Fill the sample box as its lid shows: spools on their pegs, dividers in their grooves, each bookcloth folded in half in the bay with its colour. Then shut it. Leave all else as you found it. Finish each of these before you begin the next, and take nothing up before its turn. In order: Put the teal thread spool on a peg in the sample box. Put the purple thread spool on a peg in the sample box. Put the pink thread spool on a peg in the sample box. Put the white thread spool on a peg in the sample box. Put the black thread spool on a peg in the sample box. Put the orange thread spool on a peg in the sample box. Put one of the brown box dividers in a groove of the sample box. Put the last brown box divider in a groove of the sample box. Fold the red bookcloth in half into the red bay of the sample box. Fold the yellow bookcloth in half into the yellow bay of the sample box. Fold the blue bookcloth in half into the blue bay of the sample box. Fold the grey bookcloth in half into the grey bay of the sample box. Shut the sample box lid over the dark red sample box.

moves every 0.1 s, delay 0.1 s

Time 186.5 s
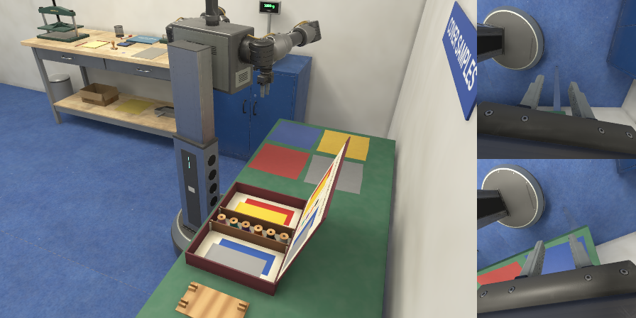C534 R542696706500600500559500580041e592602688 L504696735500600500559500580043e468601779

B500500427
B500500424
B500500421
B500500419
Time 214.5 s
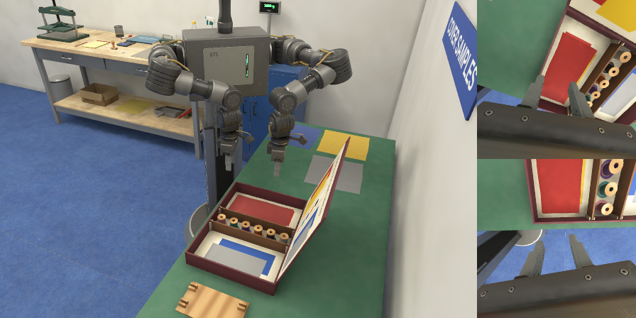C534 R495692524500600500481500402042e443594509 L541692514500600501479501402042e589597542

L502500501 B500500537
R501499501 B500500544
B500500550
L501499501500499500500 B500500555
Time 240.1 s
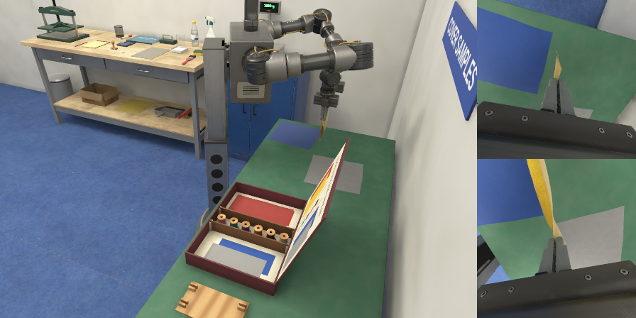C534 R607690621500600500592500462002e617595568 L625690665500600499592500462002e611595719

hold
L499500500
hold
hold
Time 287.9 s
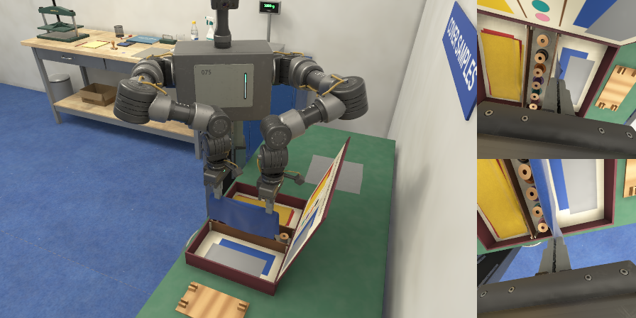C534 R485690475500600501461501408002e433594461 L529690456500600500460500408002e581597475

hold
hold
hold
hold
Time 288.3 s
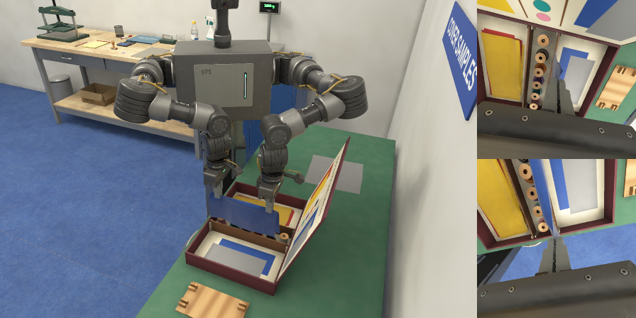C534 R485690475500600501461501408002e433594461 L529690457500600500460500408002e581597475

hold
hold
hold
hold
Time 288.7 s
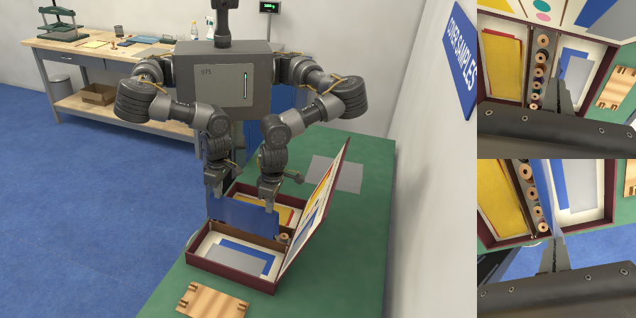C534 R485690475500600501461500408002e433594461 L529690457500600500460500408002e581597475

hold
hold
hold
hold
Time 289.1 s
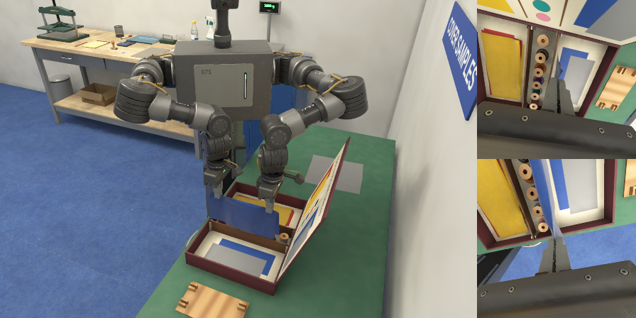C534 R485690475500600501461501408002e433594461 L529690457500600500460500408002e581597475

hold
hold
hold
hold
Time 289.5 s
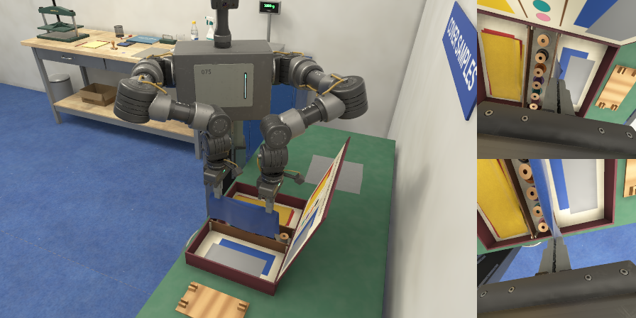C534 R485690475500600501461501408002e433594461 L529690457500600500460500408002e581597475

hold
hold
R500501499 L500501499500500499500
R499503498 L500503498499500498500e491496498
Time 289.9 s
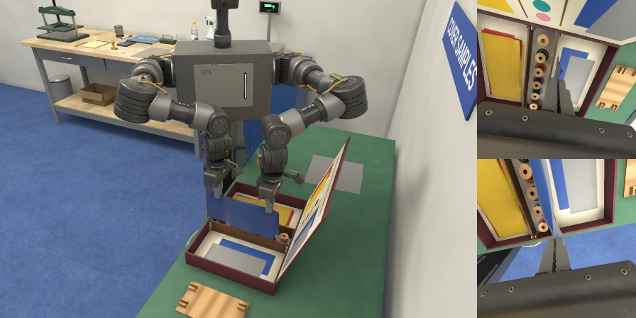C534 R485690475500600501461501408002e433594461 L529690457500600500460500408002e581597475

R499506497499500500500 L499507496498499496500e487493497
R498508496 L498509495497499495500e483494496
R499511496 L498511495498500495500
R499512496 L499512496
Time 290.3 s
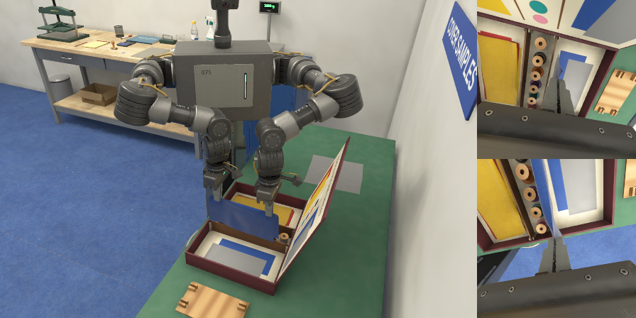C534 R485693474500600500461500408002e433596460 L528693455506600497461500408002e577595474

R500515498 L500515498499500498500
R501515499 L501516500
R501515501 L500516501
R500515501 L500516501
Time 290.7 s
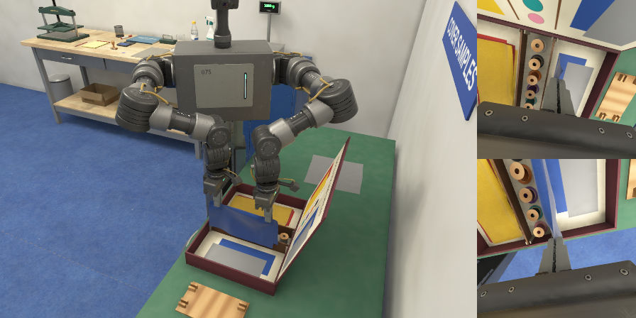C534 R485699473500600500461500408002e433600460 L528699454508600496461500408002e573599472

R500516501 L500515501
R500514500 L500514501
R500511501 L500511501e502512499
R500507500 L500507500
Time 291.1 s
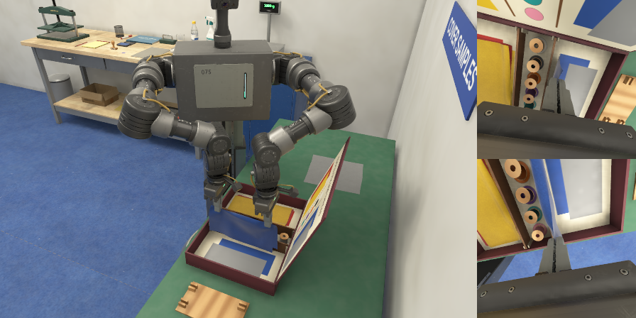C534 R485705473500600500461500408002e434605460 L528705455508600496461500408002e572603472

hold
R500501501 L500501500
hold
hold
R500500500
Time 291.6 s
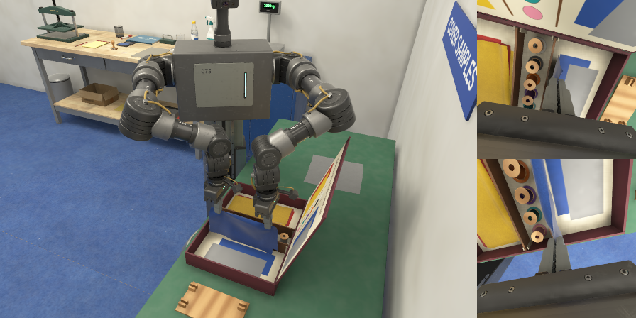C534 R485706473500600500461500408002e434607460 L528706455508600496461500408002e573606472

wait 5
R500501500 L500501500
R500503500 L500503500
R500505499 L500505500
R499506497 L500507498
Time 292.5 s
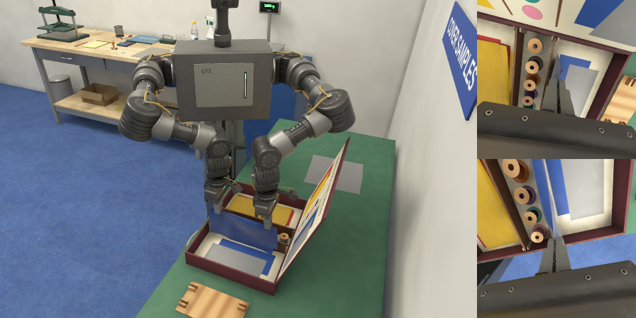C534 R485707473500600500461500408002e434607460 L528707454508600496461500408002e573606472

R498507495500501499500 L499507495
R497507493 L497507493
R496507492 L496506492
R496506491 L495506491
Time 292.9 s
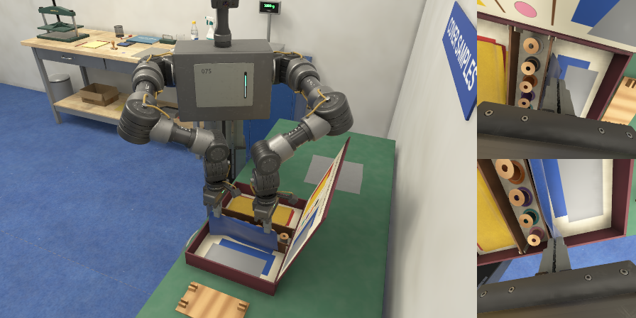C534 R484709471501600500460500408002e433609460 L528709452508600496461500408002e571608472

R496507491 L496507491
R496508490 L496509491
R496509490 L496509491
R496510491 L496509490
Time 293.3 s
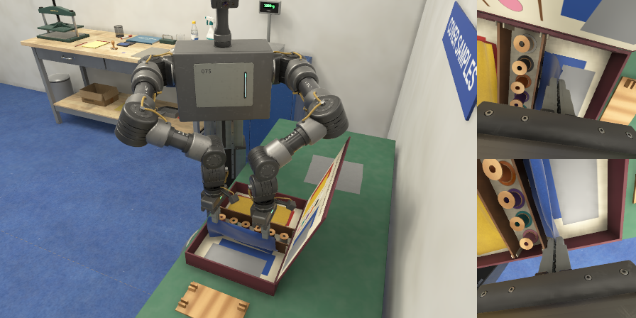C534 R483713467501600500460500408002e431611460 L526713449508600496461500408002e568611471

R495510491 L496510490500500500500
R495510491 L496510491
R496510491 L496510491
R496510491 L496510491
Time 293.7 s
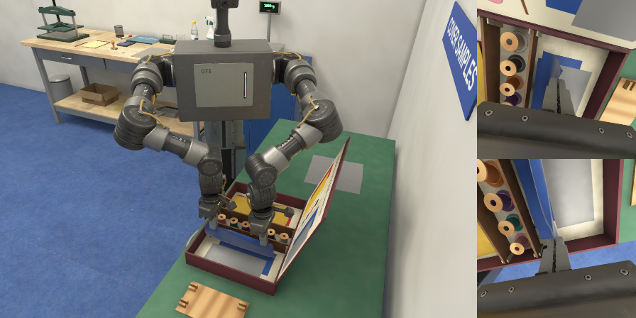C534 R481717463501600500460500408002e429614460 L524717445508600497461500408002e565614471

R496510491e501503500 L496510491
R496510491e501503500 L496510491
R496510491 L496510491
R496509491 L496509491
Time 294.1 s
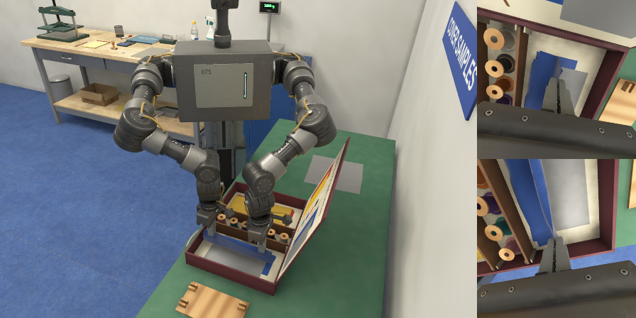C534 R479721460501600500460500408002e429616460 L523721441508600497461500408002e561617471

R496510491 L495510491
R496510491 L496510491
R496510491 L496510491
R496510490 L496509491
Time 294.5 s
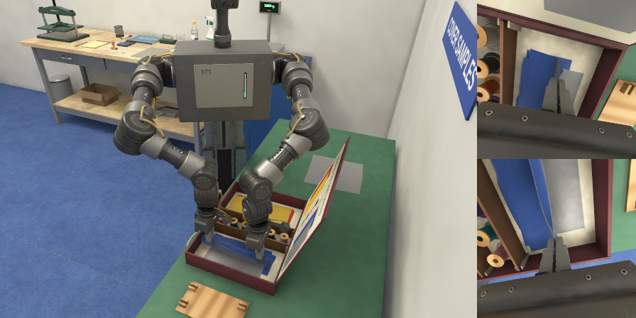C534 R478725456501600500460500408002e428619460 L521725437508600497461500408002e556621471

R496510491 L496510491
R496510491 L496510491
R496510491 L496510491
R496509491 L496510491
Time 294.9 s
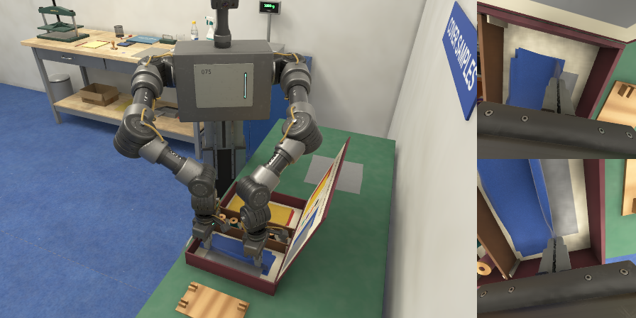C534 R476729452501600500460500408002e428621461 L520729434508600497461500408002e551625472

R496509492 L496510491
R496509492 L496509492
R497508493 L497508493
R498506494 L497506494
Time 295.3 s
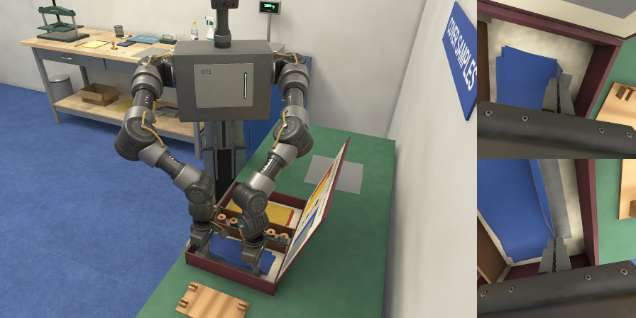C534 R474733449501600500460500408002e428624461 L518733430508600497461500408002e545629473

R498505495 L498505495
R499505496 L498505496
R499504497 L499504497
L499502498
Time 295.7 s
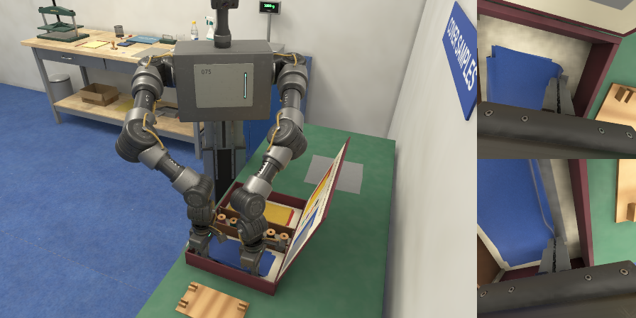C534 R474735447501600500460500408002e428626461 L517735428508600497461500408002e540632474

R499501500
hold
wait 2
L500500500500500500510
L500500500500500500505
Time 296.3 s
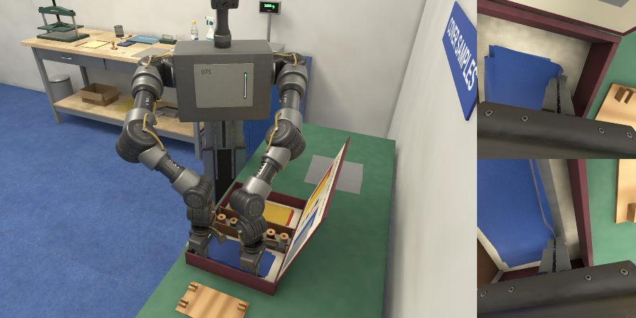C534 R474735447501600500460500408002e428626461 L517735428508600497461500408002e539633475

L500500500500500500510
hold
L500499500500500500506
L500498500
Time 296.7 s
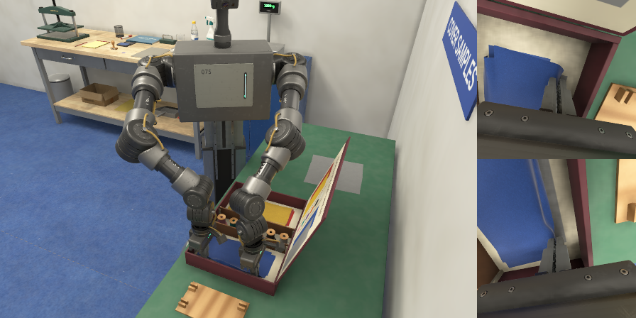C534 R474735447501600500460500408002e428626461 L517735428508600497461500408009e539633475

L500496499
L499494498
L498491499
L497487501
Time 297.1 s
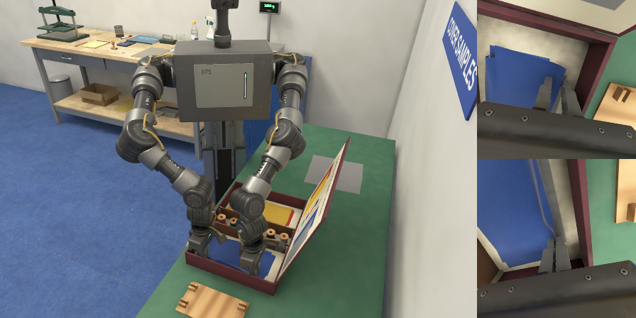C534 R474735446501600500460500408002e428626461 L517734428508600497461500408017e539632474

L498487504500501500497
L499490508
L501494513501500501500
L501498518501499502495
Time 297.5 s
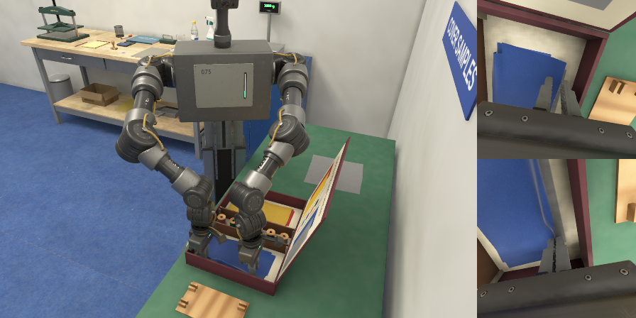C534 R474735446501600500460500408002e428626461 L516729429508600496460500408014e542628473

L501499520501500502492
L501500522e522501499
L502501521501500501495
L503503520
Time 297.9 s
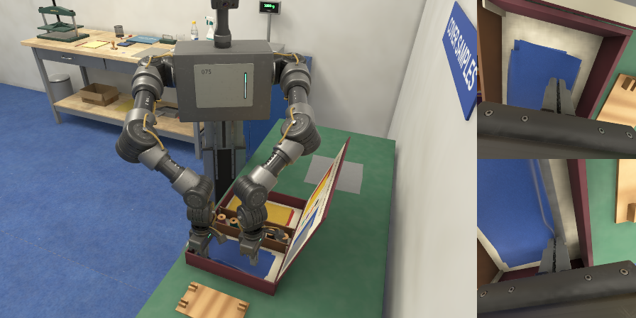C534 R474735446501600500460500408002e428626461 L516729437506600497460500408003e551626472

L503503517501500502500
L504504516
L505506515
L505507513
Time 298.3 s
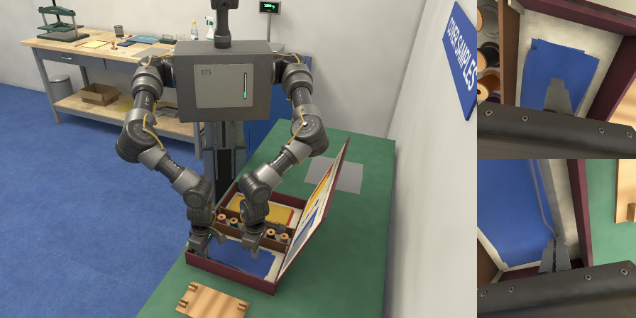C534 R474735446501600500460500408002e428626461 L518730444504600498460500408000e558627472

R500500500 L503508509
L502509505500500501500
L501509502
L501507501
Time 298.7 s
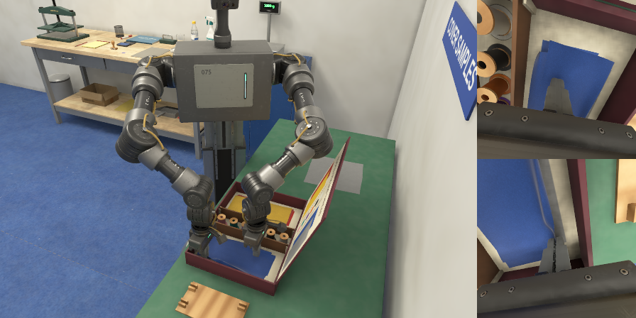C534 R474735446501600500460500408002e428626461 L519733448503600498460500408000e561630473

L500505500
hold
hold
hold
